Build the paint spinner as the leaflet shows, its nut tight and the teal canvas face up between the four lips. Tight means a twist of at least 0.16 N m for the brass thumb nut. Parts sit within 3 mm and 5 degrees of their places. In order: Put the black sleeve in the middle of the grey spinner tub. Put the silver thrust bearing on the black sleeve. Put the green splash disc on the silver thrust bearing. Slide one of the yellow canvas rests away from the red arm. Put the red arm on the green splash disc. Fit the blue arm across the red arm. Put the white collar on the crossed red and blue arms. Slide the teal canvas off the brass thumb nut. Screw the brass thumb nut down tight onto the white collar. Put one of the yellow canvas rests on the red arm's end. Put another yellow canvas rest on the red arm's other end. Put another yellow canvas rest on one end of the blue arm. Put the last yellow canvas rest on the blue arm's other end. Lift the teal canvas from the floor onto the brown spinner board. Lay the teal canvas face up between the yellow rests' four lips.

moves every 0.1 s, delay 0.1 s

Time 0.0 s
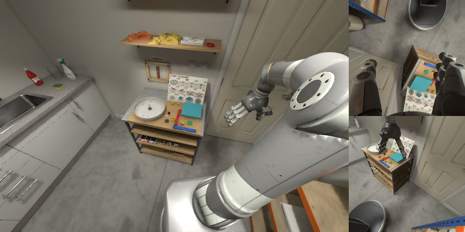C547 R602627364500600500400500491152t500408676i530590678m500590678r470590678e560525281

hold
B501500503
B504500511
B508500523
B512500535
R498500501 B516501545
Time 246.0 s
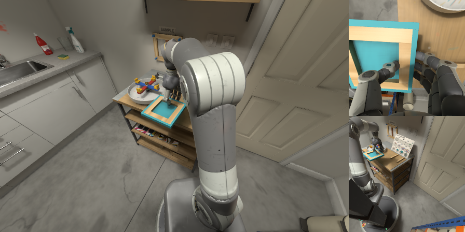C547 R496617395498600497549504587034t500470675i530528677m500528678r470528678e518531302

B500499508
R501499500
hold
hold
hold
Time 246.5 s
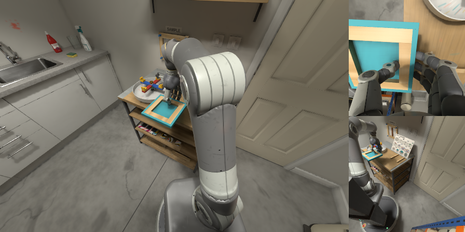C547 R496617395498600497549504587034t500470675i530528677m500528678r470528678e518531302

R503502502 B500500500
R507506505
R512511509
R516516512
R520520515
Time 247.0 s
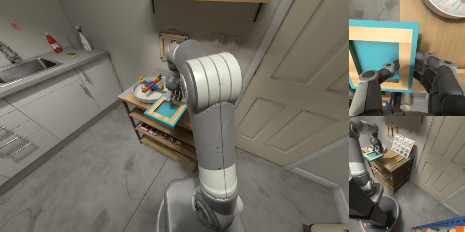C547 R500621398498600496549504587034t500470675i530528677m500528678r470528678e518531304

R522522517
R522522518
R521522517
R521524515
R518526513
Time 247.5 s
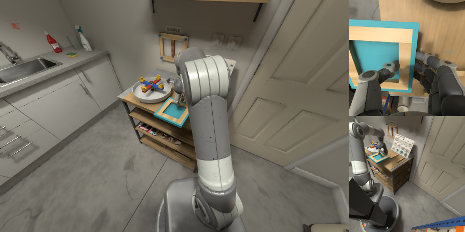C547 R512634407497600496549505587034t500470675i530528677m500528678r470528678e518537314

R513527510
R507527506500499500500
R503521502
R501513500
R500508499
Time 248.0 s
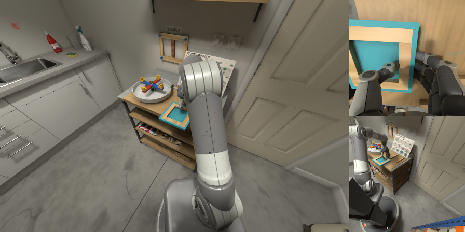C547 R517648411498600496548505588034t500470675i530528677m500528678r470528678e518542322

R500505500
R500502500
hold
R500500499
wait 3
Rt500510497i500495499m500495499r500495499
Rt500501500i500499500m500499500r500499500
Rt500499500i500502500m500502500r500502500
Rt500498500i500503500m500503500r500503500
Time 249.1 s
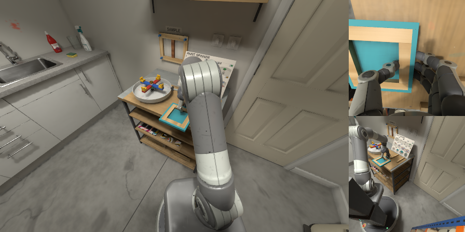C547 R517650411498600496548504588036t500468675i530528678m500528678r470528678e518542323

Rt500497500i500504500m500504500r500504500
Rt500493500i500507500m500508500r500508500
Rt500493500m500509500r500509500
Rt500495500i500505500m500509500r500508500
R500499500m500507500r500506500
R500493500501500500500
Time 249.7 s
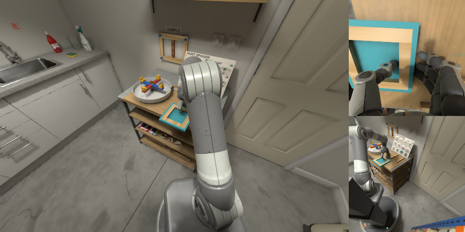C547 R517650411498600496548505588052t500461675i530536678m500537678r470537678e518542323

R499484499502500499500m500500501r500500501
R496474494505500497500m500497500r500498500
R490470489508500495500r500497500
R482476480512500493500t500499501r500498500
R477485473515500491500m500499500
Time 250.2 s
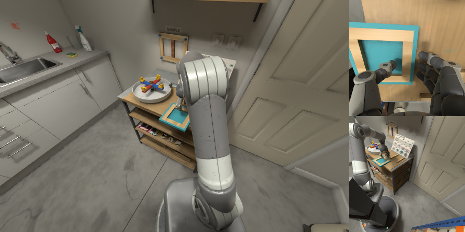C547 R515640409502600504548496588054t500461675i530537678m500539678r470539678e518536314

R474490470516500490500
R473492470516500490500
R473493470516500490500
R473493470516500491500
R475495471517500491500
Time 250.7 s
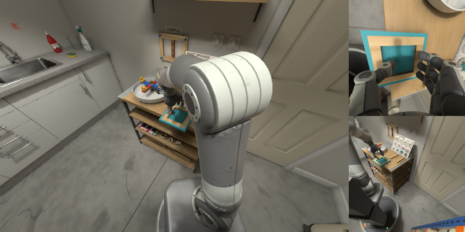C547 R501633394519592533544462581055t500460676i530537678m500538678r470538678e519526287

R476498473516500490500
R477501477516500490500
R479503479517501491500
R481507481517501491500
R483510484517500490500
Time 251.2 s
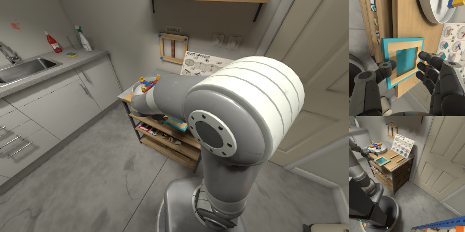C547 R489632380533573560535431564055t500460676i530537678m500538678r470538678e519524278

R484513486517500490500
R486515488517500491500
R487517489516500491500
R487518490516500491500e442528492
R488519490517500491500
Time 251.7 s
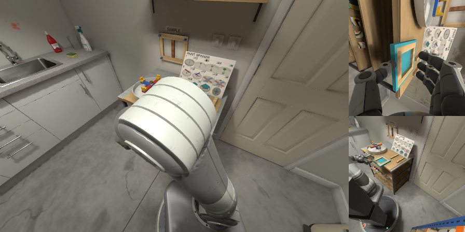C547 R480639373543543579521410538055t500460676i530537678m500538678r470538678e496531277

R489520491517500491500
R493522496516500491500e444546496
R498524500515500491500e451548505
R501521502512500493500e464542507
R502515502508500495500
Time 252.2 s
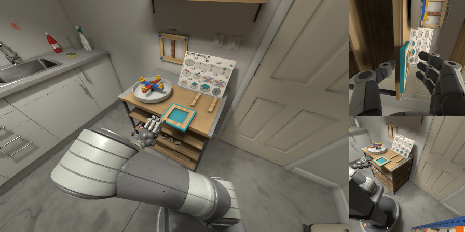C547 R476650370548509587504400508055t500460676i530537678m500538678r470538678e465554274

R501507501504500498500
hold
hold
R501500500
hold
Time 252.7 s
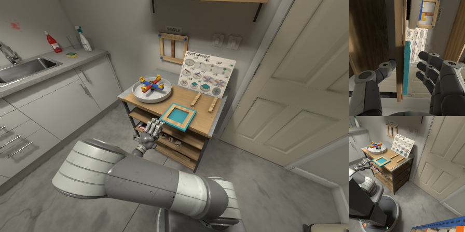C547 R476653370548500588500400500055t500460676i530537678m500538678r470538678e458562274

hold
R502500505t500505499i500497500m500496500r500496500
R505500509i500496500r500495500
R508500513t500505500i500496500m500495500r500495500
R509500516t500505500i500496500m500496500r500495500
R509500516t500504500i500496500m500496500r500496500
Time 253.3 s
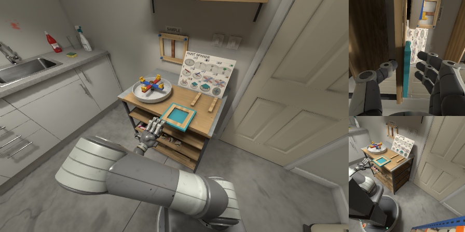C547 R478653374548500588500400500047t500464676i530534678m500534678r470533678e459563276

R508500515t500502500i500499500m500499500r500499500
R506500511t500507498i500497499m500496499r500496499
R505500508t500502500i500500501m500499500r500499500
Rt500506499i500497500m500497500r500496500
R501499501t500500501i500501501m500501501r500500501
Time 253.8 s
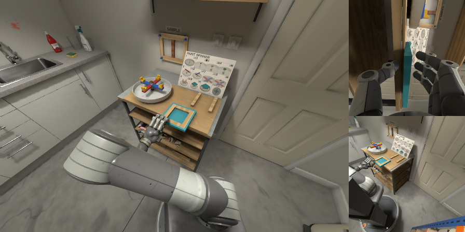C547 R482654381548500588500400500036t500470675i530530677m500530677r470529678e459563281

Rt500498501i500499500m500500501r500501500
R500500500
Rr500501500
hold
hold
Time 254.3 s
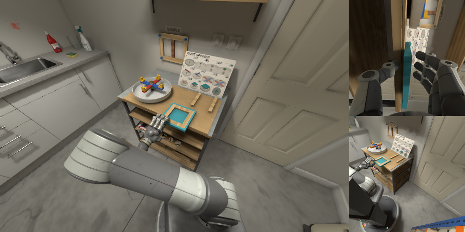C547 R482653381548500588500400500038t500469676i530530678m500530678r470529678e459563281

Rt500505500i500495500m500494500r500495500
hold
Rt500505500i500495500m500494500r500495500
Rt500505500i500495500m500494500r500495500
Rt500505500i500495500m500494500r500495500
Rt500505500i500495500m500494500r500495500
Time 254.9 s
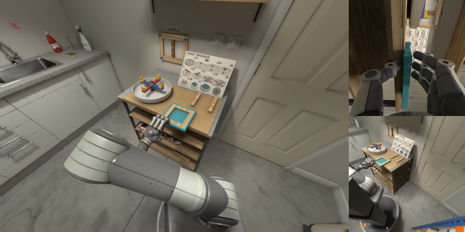C547 R482653381548500588500400500024t500475676i530523678m500522679r470523678e459563281

Rt500505500i500495500m500494499r500495500
Rt500505500i500495500m500499499r500495500
Rt500505500i500495500r500499500
Rt500503499i500498499m500496499r500498499
Rt500511495i500495497m500491497r500494497
Rt500518492i500491496m500487496r500489496
Rt500520491i500489496m500487496r500488496
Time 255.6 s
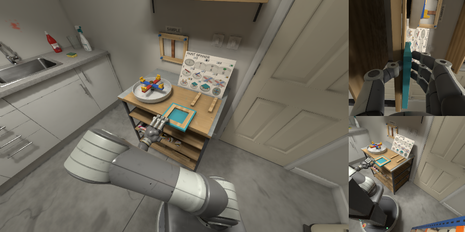C547 R482653381548500588500400500014t500481676i530518678m500518678r470518678e459563281

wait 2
Re502498506
Re507495515
Re510493521
Re511494522
Re512494523
